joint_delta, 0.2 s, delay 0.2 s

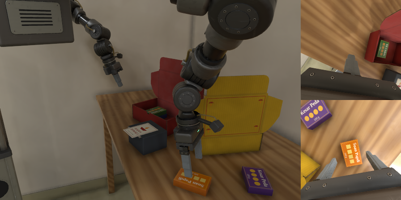R joints 69 59 -120 111 -51 -35 25, 347 -436 76, 7 -16 -98, -93 -37 0, 90. L joints 81 38 -118 106 -39 -26 -31, 515 217 148, 30 -20 -93, -1 -98 20, 0. Torso joints 895. Base. Camera -111 -777 475, 61 72 -34, 76 -65 0

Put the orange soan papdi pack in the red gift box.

R447467502434561500457494 L500500500500501500499503
